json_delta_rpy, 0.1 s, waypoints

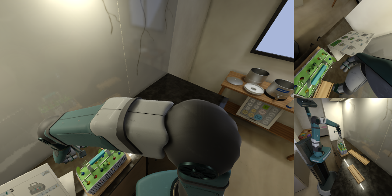R 248 439 312, 45 -22 -86, -40 82 -42, 50, tips 15 15 124, 24 79 125, 7 79 125. Base. Camera 22 165 820, 72 -7 -69, -10 -100 0

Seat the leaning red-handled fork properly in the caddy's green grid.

{"done": true}
